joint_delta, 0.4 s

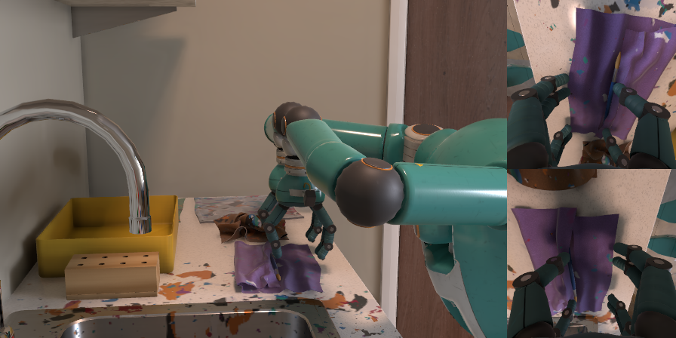R joints 111 51 -60 112 100 -101 -93, 428 -62 44, -1 1 -100, -100 -1 1, 63, tips 0 -41 145, 12 40 146, -12 40 146. L joints 113 49 -61 111 -81 101 87, 432 50 46, 2 0 -100, 100 -1 2, 64, tips 0 41 146, 12 -40 147, -12 -40 147. Torso joints 391. Base. Camera 637 1159 412, -11 -98 -18, -99 11 -1

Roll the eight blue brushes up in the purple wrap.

R507495502468500491476535t500481500i500520500m500520500 L506496501470500507476535t500519500i500480500m500479500 B500500500
